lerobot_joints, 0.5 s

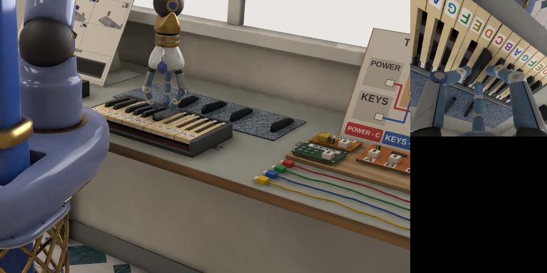R joints -17 26 -46 128 31 37 -127, 381 -135 76, 0 0 -100, 25 97 0, 32, tips 0 -24 147, 21 12 147, -21 12 147. Torso joints 515. Base. Camera -1140 -750 611, 89 29 -35, 33 -94 5
{"j1.pos": -17.1, "j2.pos": 26.1, "j3.pos": -45.8, "j4.pos": 128.5, "j5.pos": 31.4, "j6.pos": 37.1, "j7.pos": -127.3, "grip.pos": 23, "thumb_x.pos": 0.0, "thumb_y.pos": -24.2, "thumb_z.pos": 146.7, "index_x.pos": 20.7, "index_y.pos": 12.2, "index_z.pos": 146.8, "middle_x.pos": -20.6, "middle_y.pos": 12.0, "middle_z.pos": 146.6, "t1.pos": 515.5, "forward.pos": 0.0, "left.pos": 0.0, "turn_left.pos": 0.0}

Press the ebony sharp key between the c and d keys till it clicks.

{"j1.pos": -16.4, "j2.pos": 27.8, "j3.pos": -43.9, "j4.pos": 128.8, "j5.pos": 33.0, "j6.pos": 35.2, "j7.pos": -127.7, "grip.pos": 24, "thumb_x.pos": 0.0, "thumb_y.pos": -25.0, "thumb_z.pos": 146.7, "index_x.pos": 21.6, "index_y.pos": 13.1, "index_z.pos": 146.8, "middle_x.pos": -22.3, "middle_y.pos": 12.8, "middle_z.pos": 146.6, "t1.pos": 515.5, "forward.pos": 0.0, "left.pos": 0.0, "turn_left.pos": 0.0}
